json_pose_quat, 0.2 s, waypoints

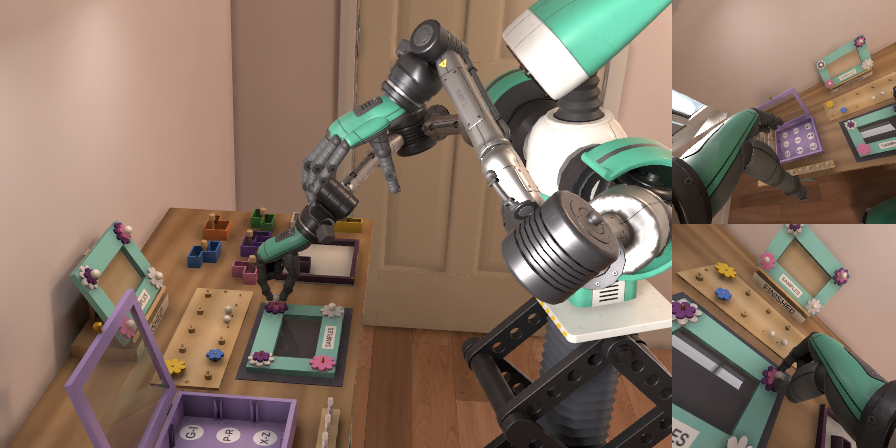R 499 -198 845, 3 0 -100, 99 -14 3, 3, tips 15 33 124, 16 57 126, 7 45 62, -10 43 56, -22 42 51. L 419 125 1188, 0 0 -100, -100 0 0, 96, tips 15 12 123, 21 -106 124, 4 -106 125, -13 -107 122, -28 -104 102. Camera 616 1190 1617, -15 -90 -41, -99 15 2
{"right": {"position": [0.499, -0.198, 0.845], "rotation": [0.012, 0.755, 0.655, 0.012], "gripper": 0.003, "thumb": [0.015, 0.033, 0.124], "index": [0.016, 0.057, 0.126], "middle": [0.007, 0.045, 0.062], "ring": [-0.010, 0.043, 0.056], "little": [-0.022, 0.042, 0.051]}, "left": {"position": [0.419, 0.125, 1.188], "rotation": [0.001, 0.707, -0.707, 0.001], "gripper": 0.096, "thumb": [0.015, 0.012, 0.123], "index": [0.021, -0.106, 0.124], "middle": [0.004, -0.106, 0.125], "ring": [-0.013, -0.107, 0.122], "little": [-0.028, -0.104, 0.102]}}

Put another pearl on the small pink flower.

{"right": {"position": [0.499, -0.198, 0.842], "gripper": 0.002, "thumb": [0.015, 0.032, 0.124], "index": [0.016, 0.058, 0.126], "little": [-0.021, 0.041, 0.052]}}
